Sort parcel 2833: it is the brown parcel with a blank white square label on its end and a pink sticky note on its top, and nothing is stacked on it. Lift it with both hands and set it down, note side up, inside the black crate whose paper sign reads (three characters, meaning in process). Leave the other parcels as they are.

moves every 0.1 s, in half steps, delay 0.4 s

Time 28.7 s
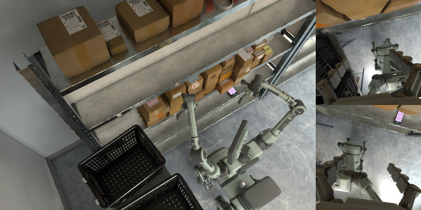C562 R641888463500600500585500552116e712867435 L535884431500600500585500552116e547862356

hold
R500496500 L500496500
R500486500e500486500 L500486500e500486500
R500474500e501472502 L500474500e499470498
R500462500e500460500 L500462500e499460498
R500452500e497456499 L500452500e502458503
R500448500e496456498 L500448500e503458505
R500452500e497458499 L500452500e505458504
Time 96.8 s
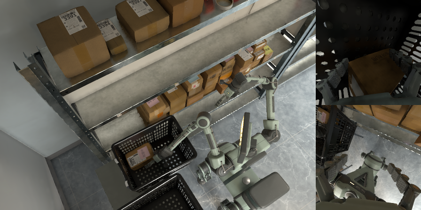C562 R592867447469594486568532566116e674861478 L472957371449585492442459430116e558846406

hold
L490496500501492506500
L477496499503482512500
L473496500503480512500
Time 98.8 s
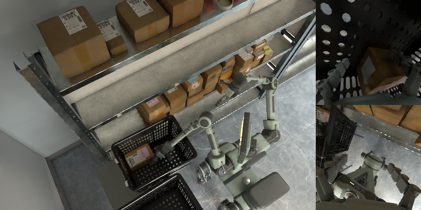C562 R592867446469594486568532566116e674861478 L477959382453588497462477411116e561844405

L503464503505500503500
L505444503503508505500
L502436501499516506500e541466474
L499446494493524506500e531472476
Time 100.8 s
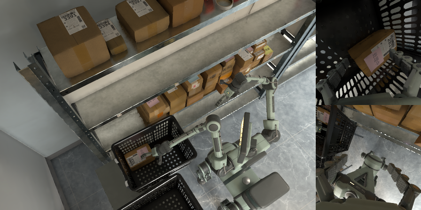C562 R592867446469594486568532566116e674861478 L469934373448585496416448483116e568833394

L474488479478528501500
L474488479478528501500
L474488479477528499500
L474488479477528499500e482502494
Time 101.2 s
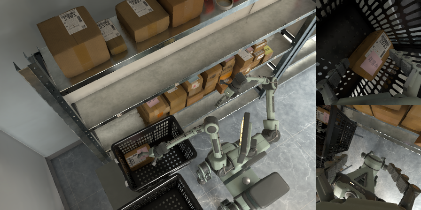C562 R592867446469594486568532566116e674861478 L463931368447585494415448512116e564832391

L472490480479528499500e483504496
L472490480477528499500e482508500
L472490480477526499500e484506500
L472490480478526501500e482502492
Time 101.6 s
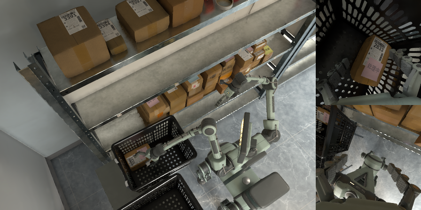C562 R592867446469594486568532566116e674861478 L458928364446584491421453539116e560832388

L470490478478526501500e480504495
L468490477475526500500e479508499
L464492478475526500500e476510496
L457492476475526500500e470514497
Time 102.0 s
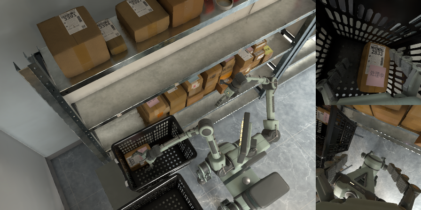C562 R592867446469594486568532566116e674861478 L451926359444582488432462562116e556833387

L452490471475524500500e465516498
L447494470480518503500
L443496471484512504500
L439498470489504505500
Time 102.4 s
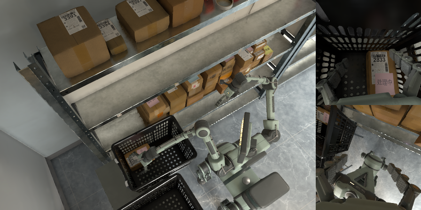C562 R592867446469594486568532566116e674861478 L443924354442580485446476581116e550836386

L434498467494498508500
L427500462496496509500e448528480
L422500459497494511500e444536481
L420500458495494512500e443544485
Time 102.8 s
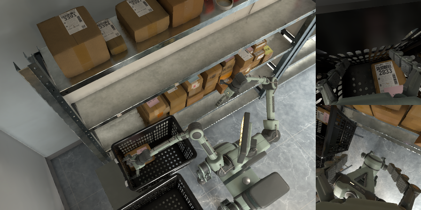C562 R592867447469594486568532566116e674861478 L431923347439577481455486588116e541840385

L420500458495494512500e442548483
L420500458492496510500e444552481
L420500458490500511500
L424500459491500513500
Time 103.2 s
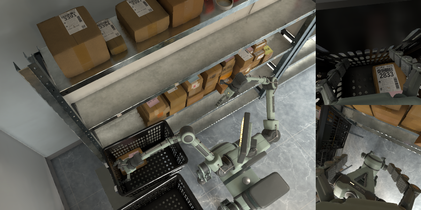C562 R592867447469594486568532566116e674861478 L414923339435572476453487587116e528849381

L429500462493498514500
L439500468497498513500
L452500473498500511500
L473500484499500506500
